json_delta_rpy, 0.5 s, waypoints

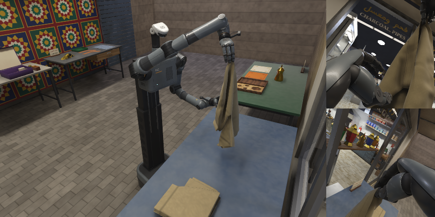R 629 78 712, 37 -17 -91, 54 -76 37, 0, tips 16 40 124, 24 54 126, 6 51 127, -13 48 120. L 529 189 344, 77 -63 -1, -47 -57 -68, 52, tips 17 -13 123, 27 -81 125, 6 -81 124, -16 -81 121. Base. Camera 1268 -963 1071, -67 55 -49, 65 76 -5

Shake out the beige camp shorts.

{"right": {"position": {"x": -0.5, "y": 0.5, "z": 0.9}, "rotation": {"roll": 0.3, "pitch": 0.0, "yaw": 0.1}, "thumb": {"thumb_x": 6.7, "thumb_y": 38.3, "thumb_z": -20.4}, "index": {"index_x": -2.0, "index_y": -22.3, "index_z": -11.2}, "middle": {"middle_x": 0.0, "middle_y": -13.8, "middle_z": -8.0}, "ring": {"ring_x": 0.4, "ring_y": 0.7, "ring_z": -0.1}}, "left": {"position": {"x": 13.6, "y": -13.1, "z": -3.1}, "rotation": {"roll": 7.3, "pitch": -16.4, "yaw": 1.6}, "thumb": {"thumb_x": 0.1, "thumb_y": 0.5, "thumb_z": -0.2}, "index": {"index_x": 0.1, "index_y": 0.1, "index_z": 0.0}, "middle": {"middle_x": 0.0, "middle_y": 0.0, "middle_z": -0.4}, "ring": {"ring_x": -0.4, "ring_y": 0.2, "ring_z": 0.0}}}
